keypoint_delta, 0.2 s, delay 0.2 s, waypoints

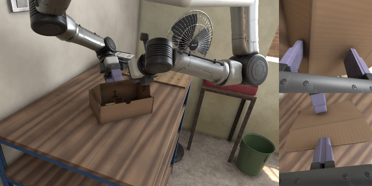R 8 285 648, -33 67 67, 90 0 44, 0. L -75 387 792, 33 68 -66, 30 -73 -61, 84. Base. Camera 1329, 4 47 88, 100 -8 0

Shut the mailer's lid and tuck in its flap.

R496549508501500500501500500 L500500499500504503501497497 B500500500
